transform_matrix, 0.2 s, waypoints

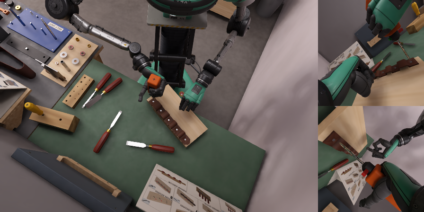R 446 -82 1013, 99 -3 -13, 0 98 -21, 23, tips 16 -11 122, 14 29 90, 5 26 82, -8 24 80, -18 27 83. L 435 42 920, 42 -28 -86, -73 46 -51, 0, tips 21 -44 81, 18 -48 124, 6 -44 74, -10 -40 66, -22 -39 60. Base. Camera 718 -75 1732, -33 2 -94, -6 100 4
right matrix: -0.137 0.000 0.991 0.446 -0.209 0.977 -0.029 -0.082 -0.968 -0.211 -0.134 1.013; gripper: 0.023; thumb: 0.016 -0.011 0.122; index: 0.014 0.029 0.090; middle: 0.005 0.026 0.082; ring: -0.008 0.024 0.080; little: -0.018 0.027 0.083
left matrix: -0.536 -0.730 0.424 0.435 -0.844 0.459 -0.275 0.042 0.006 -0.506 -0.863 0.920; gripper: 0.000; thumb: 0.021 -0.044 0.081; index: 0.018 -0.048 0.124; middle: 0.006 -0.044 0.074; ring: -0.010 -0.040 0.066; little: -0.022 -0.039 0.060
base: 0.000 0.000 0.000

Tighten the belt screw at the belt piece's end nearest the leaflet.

right matrix: -0.143 -0.001 0.990 0.446 -0.211 0.977 -0.029 -0.081 -0.967 -0.213 -0.140 1.013; gripper: 0.007; thumb: 0.015 0.000 0.125; index: 0.009 0.023 0.076; middle: 0.005 0.025 0.074; ring: -0.008 0.023 0.069; little: -0.014 0.025 0.077
left matrix: -0.518 -0.740 0.429 0.434 -0.855 0.448 -0.260 0.042 0.000 -0.502 -0.865 0.918; index: 0.017 -0.048 0.124; ring: -0.009 -0.040 0.066
